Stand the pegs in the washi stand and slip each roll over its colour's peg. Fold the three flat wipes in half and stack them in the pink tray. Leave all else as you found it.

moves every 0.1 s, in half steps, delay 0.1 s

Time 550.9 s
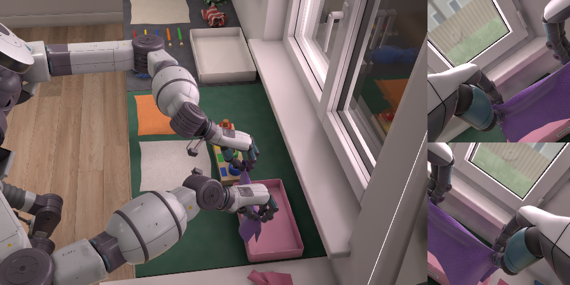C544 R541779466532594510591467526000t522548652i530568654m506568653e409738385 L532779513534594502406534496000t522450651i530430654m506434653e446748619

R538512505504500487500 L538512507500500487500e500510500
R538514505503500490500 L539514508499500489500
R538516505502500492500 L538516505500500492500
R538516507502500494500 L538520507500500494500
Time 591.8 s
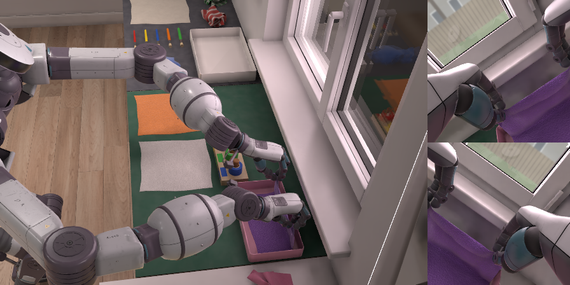C544 R566795471533594510590466525000t522551652i529570654m506569653e427741401 L558794517535594502406535495000t522450652i530430654m506433654e448755610

R494524498499500502500 L500524500500500500500e501512496
R484520497499500504500 L490522497499500504500
R480520496498500506500 L484520497500500506500
R483518495498500506500e499492498 L482520497500500506500
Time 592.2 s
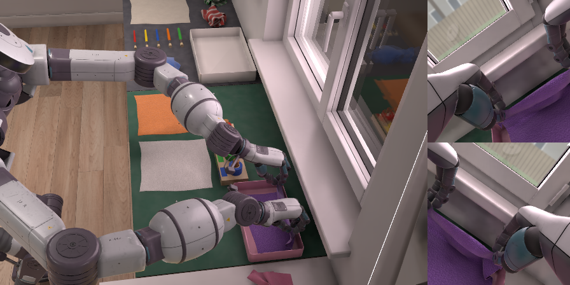C544 R564800471531595509591468525000t522551652i529570654m506569653e426743400 L558799517533594502406534495000t522450652i530430654m506433654e448757610

R484518497498500508500e495490496 L482520497500500508500
R484516499498500508500 L482520497500500508500
R482520497497500510500 L482518497499500510500
R482518497497500510500 L483518495499500510500
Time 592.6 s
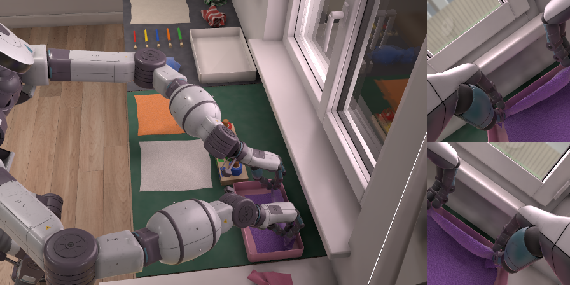C544 R560804470526596508593473526000t522551652i529570654m506569653e426742399 L554804516528596502404528495000t522450652i530430654m506433654e448759611

R482516497497500510500 L483518495499500510500
R480516496497500510500 L482518497499500510500
R482516497497500510500 L482518497499500510500
R482518497497500510500 L482518497501500511500
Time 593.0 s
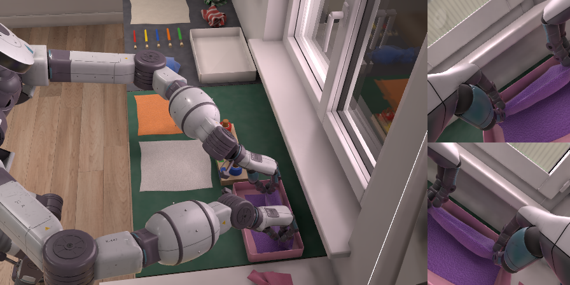C544 R556808469519598505594480526000t522551652i529570654m506569653e425742399 L550808515521598501402521495000t522450652i530430654m506433654e448760610

R484516499499500510500 L484516497501500511500
R486514498500500508500 L486514498500500508500e500498500
R492508500498500506500
hold
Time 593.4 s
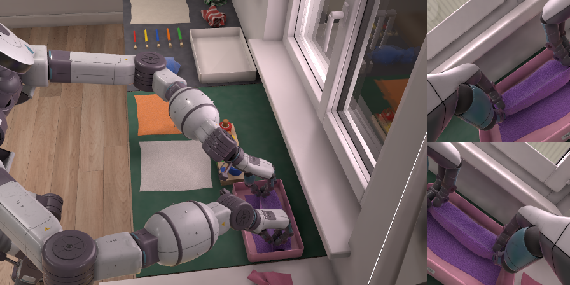C544 R553811468513599504595486526000t522551652i529570654m506569653e425742399 L546811514515599502401515494000t522450652i530430654m506433654e448760610

R500500500 L500500500
hold
hold
hold
R500498500
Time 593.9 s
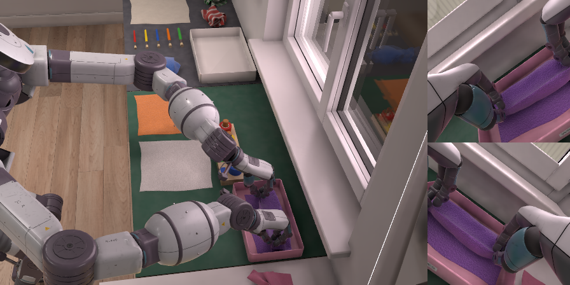C544 R552811468513599504596487526000t522551652i529570654m506569653e425742399 L546811514514599502401515494000t522450652i530430654m506433654e448760610

hold
hold
hold
R498500499499500502500 L498500499499500504500
R494500498498500506500 L494500498500500506500
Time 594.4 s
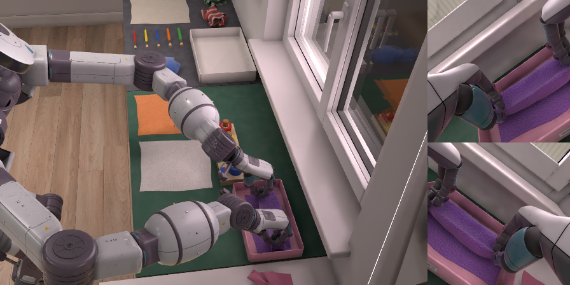C544 R552811468512599504596487526000t522551652i529570654m506569653e425741399 L546811514514599501401514494000t522450652i530430654m506433654e448760610

R492500498497500510500 L492500498499500510500
R490500499496500511500 L490500497498500514500
R490502499496500513500 L490500497498502514500
R492504498496500511500 L492502498500502513500
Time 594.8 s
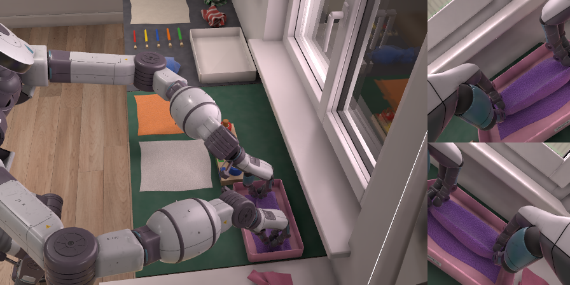C544 R550812468504600501596496527000t522551652i529570654m506569653e427740400 L544811514505600500400505495000t522450652i530430654m506433654e448760609

R496506499498500508500e508492509 L496504499500500508500
R498508499 L500508500499500504500
R502510501 L502512501499500502500
R504512501 L502512501
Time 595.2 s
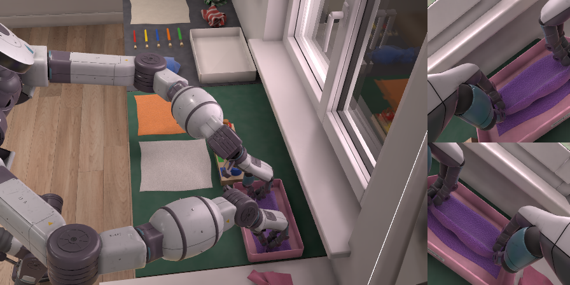C544 R549813467501600500596499527000t522551652i529570654m506569653e428740402 L543813514501600500400501495000t522450652i530430654m506433654e448761607

R506512502 L504512499
R504510499 L504512501
R502506501
L500502500
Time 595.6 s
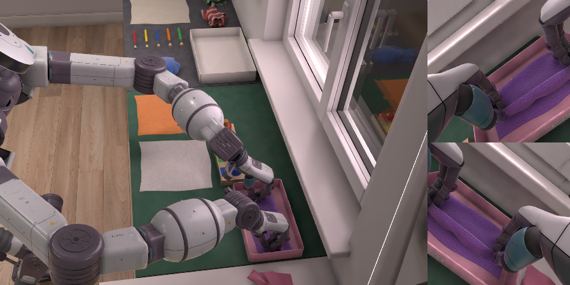C544 R550815468501600500596499527000t522551652i529570654m506569653e428741402 L544815514500600500400500495000t522450652i530430654m506433654e448762607

R500500500
hold
R500500500 L502498501
R506492502501500498500 L504492501501500498500
R510484501502500494500 L508484500500500494500e501486504
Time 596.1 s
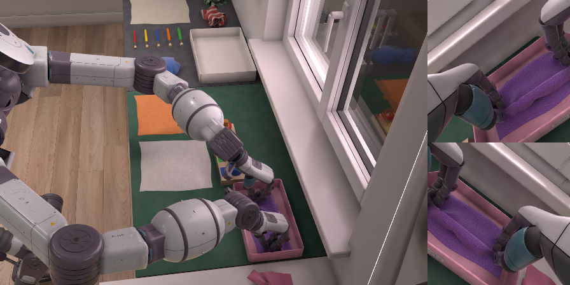C544 R550815468501600500596499527000t522551652i529570654m506569653e428741402 L544814514501600500400501495000t522450652i530430654m506433654e448762607

R514480502502500492500 L510478503501500490500
R516478503503500490500 L511474504502500488500
R517476505503500490500 L511474504501500490500
R516476503503500490500 L513474504501500490500
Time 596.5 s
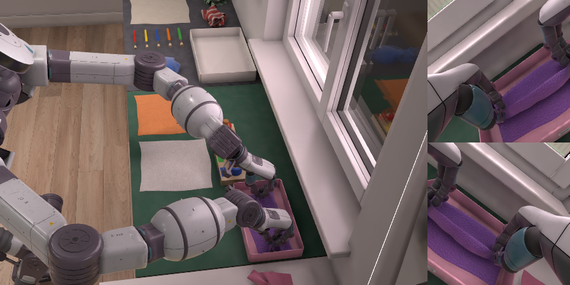C544 R554810468508600502596492526000t522551652i529570654m506569653e428740402 L547809514509600501401509495000t522450652i530430654m506433654e448759608

R516476503504500489500 L513472504500500487500
R516474503504500489500e497490497 L511472504500500487500
R516470503504500489500 L513468504502500488500
R516466503504500489500 L516466503502500488500
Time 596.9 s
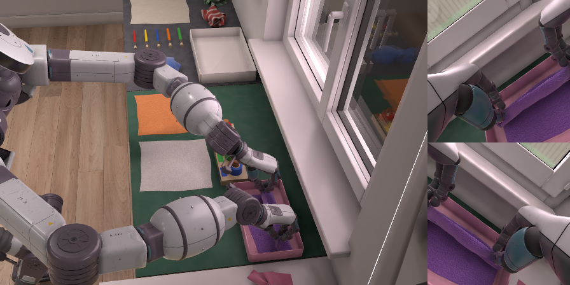C544 R558804469516599505595484526000t522551652i529570654m506569653e428739402 L550803515518598501402518495000t522450652i530430654m506433654e448757610

R516468501504500489500 L516466503500500487500e503482503
R518466501504500489500 L516468503500500487500
R516464501504500489500 L516466503502500488500
R516466501502500486500 L516466503502500488500
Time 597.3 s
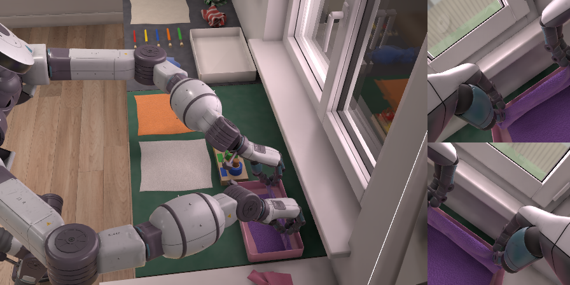C544 R562797470524597507593475526000t522551652i529570654m506569653e427739401 L554795516526596502404526495000t522450652i530430654m506433654e448754611

R518476501502500486500 L516480503500500487500
R520490502504500487500 L520496504500500487500
R520504504504500489500 L520512504500500487500
R518516503503500490500e501510502 L518518501501500490500
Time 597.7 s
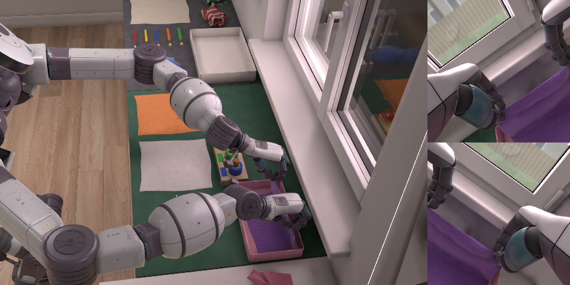C544 R566793470533594509591466525000t522551652i529570654m506569653e427740401 L558793517535594502406535495000t522450652i530430654m506433654e448755611

R514522502 L512522502
R508522500 L506520502500500500500
R498524499499500502500 L498524501498500506500e501504498
R494524500498500508500 L492524498500500508500
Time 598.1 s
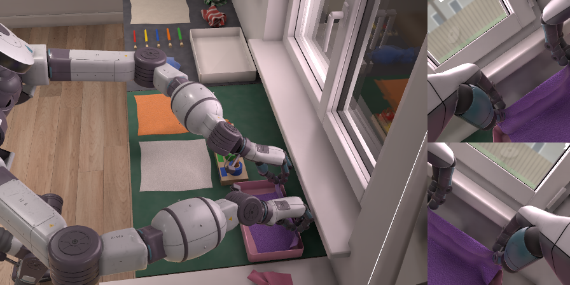C544 R568798471534593510590464525000t522551652i529570654m506569653e428742402 L560798517535594502407535495000t522450652i530430654m506433654e448757610

R490524499496500511500 L490522497499500510500
R490522499496500511500 L490522497498500512500
R490522499496500511500 L490522499500500515500
R490520499496500513500 L488520498500500515500
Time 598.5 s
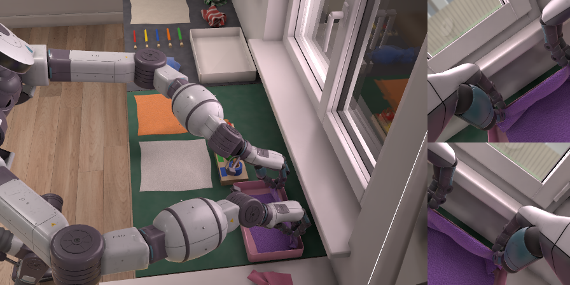C544 R566803470526596508593472526000t522551652i529570654m506569653e429742403 L557803516527596501404527495000t522450652i530430654m506433654e448758609

R488518498495500515500e509488511 L488516498499500516500
R486516498497500518500 L486516498499500518500
R486516498496500520500 L486516498499500518500
R484518497494500519500 L486518498500500519500
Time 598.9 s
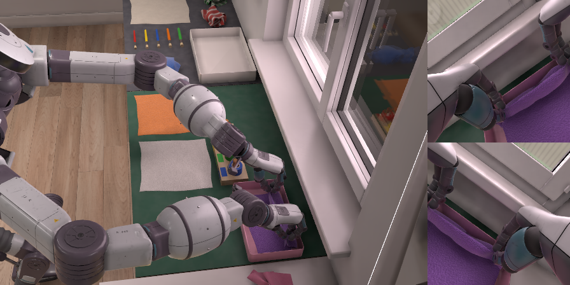C544 R562807470514599505595485526000t522551652i529570654m506569653e431740406 L554807516514599500401514495000t522450652i530430654m506433654e448758607

R486518498494500519500 L487518496500500519500
R487516496495500517500 L487516496499500516500e505496485
R490514499496500513500 L490512499498500512500
R494508500497500510500 L494506500500500508500
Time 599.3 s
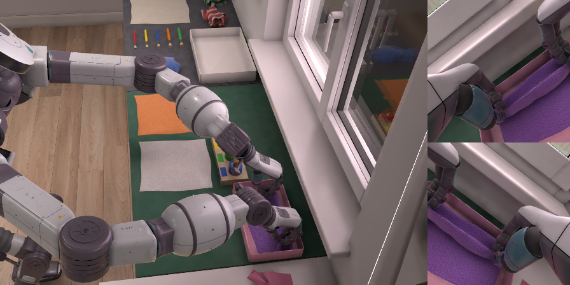C544 R559811469502600501596498527000t522551652i529570654m506569653e433740408 L551811515503600500400503495000t522450652i530430654m506433654e449758605

R496504501 L496504501500500506500
R498502499499500502500
hold
R500498500
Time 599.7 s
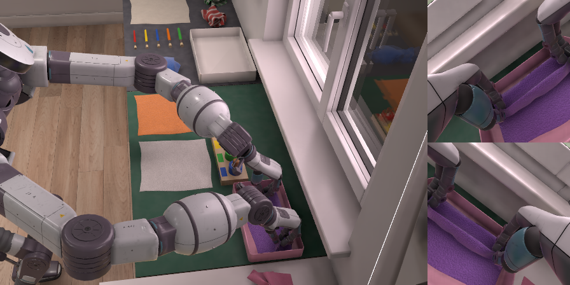C544 R558812469500600501596500527000t522551652i529570654m506569653e434740409 L550811515500600500400500495000t522450652i530430654m506433654e449758604

hold
hold
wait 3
R504506501499500502500 L504504501499500502500
R508510502499500504500 L508510502499500504500
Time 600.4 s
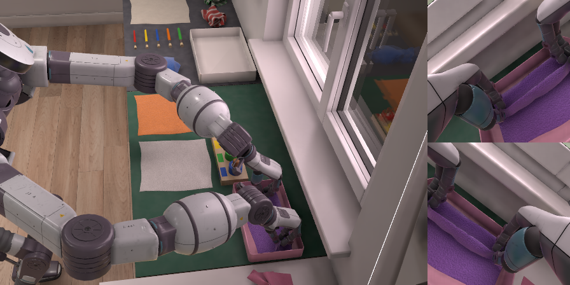C544 R558812469499600500596500527000t522551652i529570654m506569653e434740409 L550811515499600500400499495000t522450652i530430654m506433654e449759604

R510514503498500506500 L510514503499500504500
R508512502496500505500 L510514503499500504500
R503512503497500503500 L504512501501500504500
R500510500 L499512502
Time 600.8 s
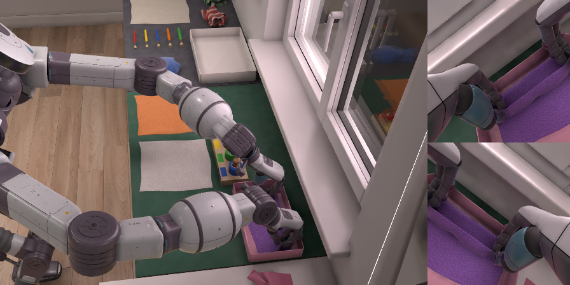C544 R560815470496600499596504527000t522551652i529570654m506569653e436741413 L552814516496600500400496495000t522450652i530430654m506433654e449760601

R492508498499500502500e500494500 L492508498
R487504496 L488506498
R482500497 L484502499
R480502496501500498500 L482502499
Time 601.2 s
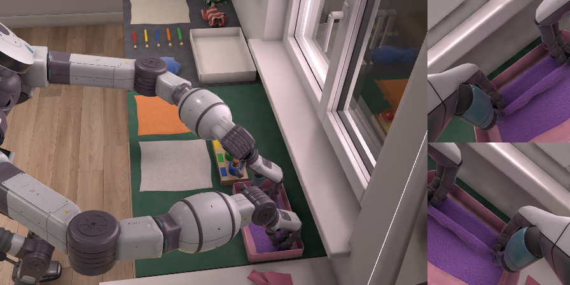C544 R557816469495600498596505527000t522551652i529570654m506569653e435740411 L549815515496600500400496495000t522450652i530430654m506433654e449760603

R482500497 L480500496501500498500
R482500497 L480502496
R482500497501500498500 L482502497
R484500497 L486500498
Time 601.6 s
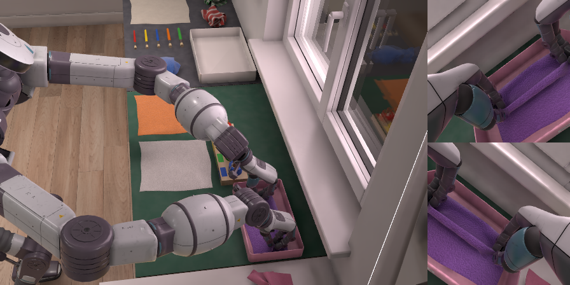C544 R553816469497600499596503527000t522551652i529570654m506569653e432740407 L545815515497600500400497495000t522450652i530430654m506433654e448761605

R490502499 L490500499498500499500
hold
R500502500
hold
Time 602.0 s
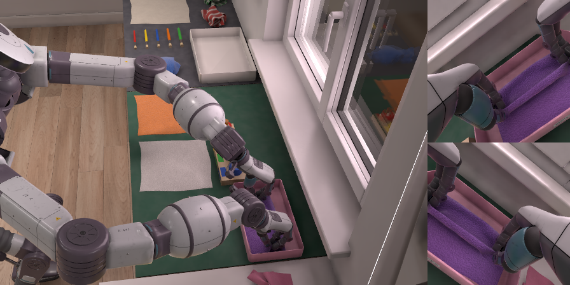C544 R552816468497600499596503527000t522551652i529570654m506569653e431740406 L544815515498600499400498495000t522450652i530430654m506433654e448762607

hold
R502490501501500498500 L502490501501500498500
R504480501501500496500 L504480501501500496500e503484503
R506472502502500494500e495488494 L506472502502500494500e503480505
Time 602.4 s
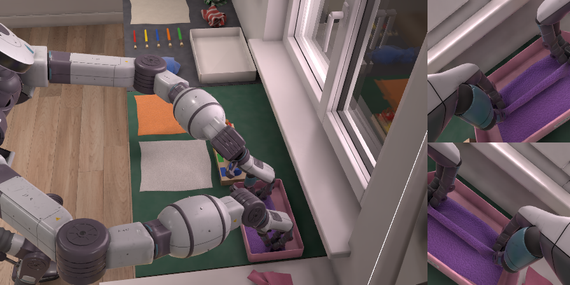C544 R553814468498600499596502527000t522551652i529570654m506569653e431740406 L545813515499600500400499495000t522450652i530430654m506433654e448760607

R506472502502500492500e494486494 L506470502502500492500e500484506
R508468502502500492500 L508468502500500492500e500484506
R508468502502500492500 L508468502500500492500
R506470502502500492500 L506468502500500492500
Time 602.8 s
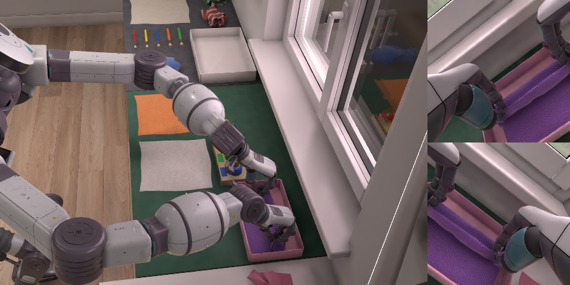C544 R554807469504600501596496527000t522551652i529570654m506569653e430737404 L546807515505600501400505495000t522450652i530430654m506433654e448757608

R504470501502500492500 L504468501500500492500
R502464501504500493500 L502464501502500494500
R500458500504500495500 L498460499502500494500
R494452498502500494500 L494452498e500474508
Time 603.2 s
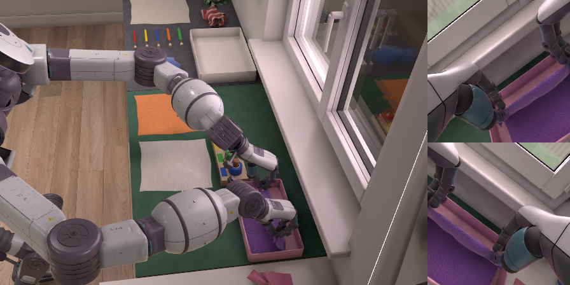C544 R555800469509600503596491527000t522551652i529570654m506569653e428736402 L547799515510600501401510495000t522450652i530430654m506433654e449754609

R492448500e487476488 L492448500499500496500e501470509
R490444499501500496500e487474488 L490444499499500496500e499474510
R490446499501500496500e485478487 L490446499499500496500e500474506
R489446496502500494500 L490446497501500496500
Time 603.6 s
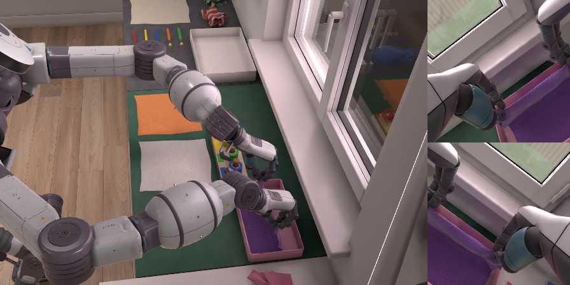C544 R553788469512599504596487526000t522551652i529570654m506569653e425731399 L545787515513599501401513495000t522450652i530430654m506433654e449748611

R489446496 L489448496502500494500
R488446498501500496500 L489444496
R486446498501500496500 L486446498501500496500
R480448496501500496500e481478486 L480446496499500496500e497470510
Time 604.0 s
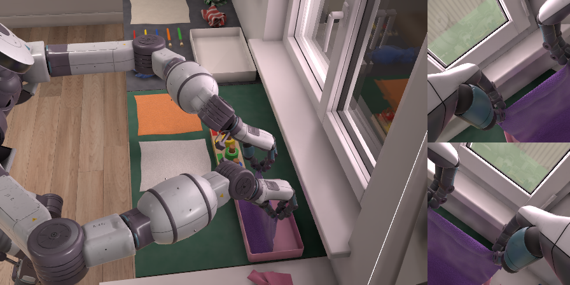C544 R551776468516599505595484526000t522551652i529570654m506569653e421728396 L542776514517599502402517495000t522450652i530430654m506433654e448743612

R476446497 L476446495e498468508
R472446496501500498500 L472446496501500498500e498472506
R470448495501500498500 L470450495e496474507
R468450494501500498500 L468450494501500498500e496470507
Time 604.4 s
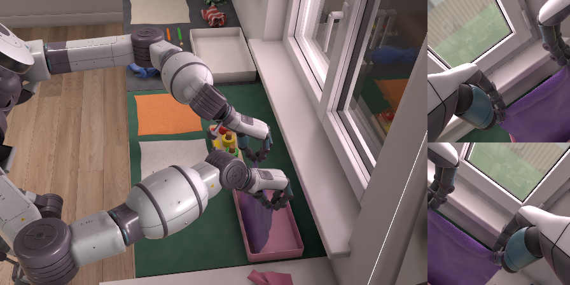C544 R545765468518598505595481526000t522551652i529570654m506569653e416723393 L536765513519598502402519495000t522450652i530430654m506433654e448737614

R468448494501500498500 L468448494
R464456493 L464454493
R466456496501500498500 L464456493501500498500
R476476497 L476476495
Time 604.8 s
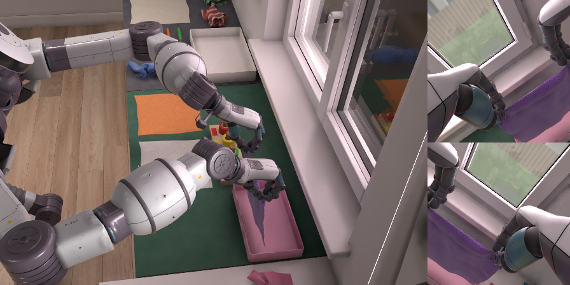C544 R537755466520598506594479526000t522551652i529570654m506569653e411721388 L529755512521598502402521495000t522450652i530430654m506433654e447731615

hold
L502500501
hold
L500500500
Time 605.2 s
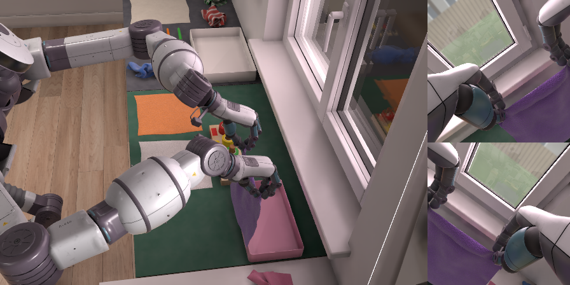C544 R537754466520598506594480526000t522551652i529570654m506569653e410721388 L528754512521598502402521495000t522450652i530430654m506433654e447731615

hold
R498498499
R498498499 L498500499
L499500498
